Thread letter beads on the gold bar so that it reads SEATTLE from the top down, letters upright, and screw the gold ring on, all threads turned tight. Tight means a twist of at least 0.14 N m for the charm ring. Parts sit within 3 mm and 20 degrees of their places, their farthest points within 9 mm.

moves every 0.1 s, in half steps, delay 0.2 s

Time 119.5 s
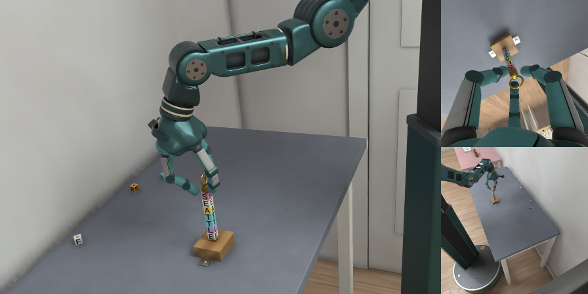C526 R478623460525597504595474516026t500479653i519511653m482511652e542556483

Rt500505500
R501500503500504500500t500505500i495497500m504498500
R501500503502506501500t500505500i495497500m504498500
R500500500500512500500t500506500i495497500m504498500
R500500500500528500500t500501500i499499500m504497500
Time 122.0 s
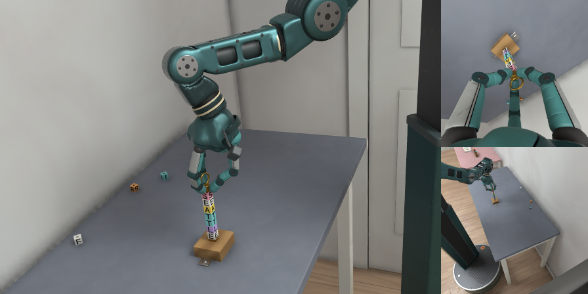C526 R479624460476597510412474539011t500487652i512507652m487507652e538553483

R498498499499612502500
R498500499499614502500
R498500499500614500500
R497500501500612500500
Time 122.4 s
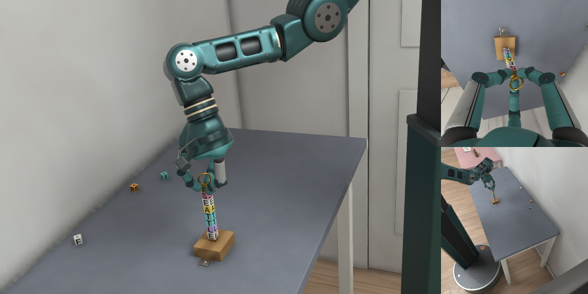C526 R479624460492597525470474592011t500487652i512507652m487507652e540554483

R497500503500612500500
R497500501499614502500
R497500501501610503500
R499500502500594500500
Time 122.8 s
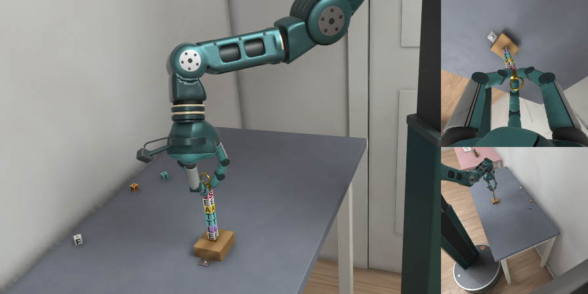C526 R478624461511597524538474589011t500487652i512507652m487507652e541556484

R499498502500572500500
R500498500500542500500
hold
R501500498502502501500
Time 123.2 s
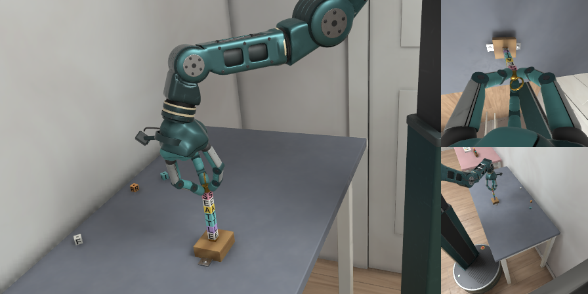C526 R478624461523597513583474549011t500487652i512507652m487507652e542556484

hold
hold
R502498501500494500500t500506498i492496496m508495496
R502498501500484500500t500502500i497499499m503498499
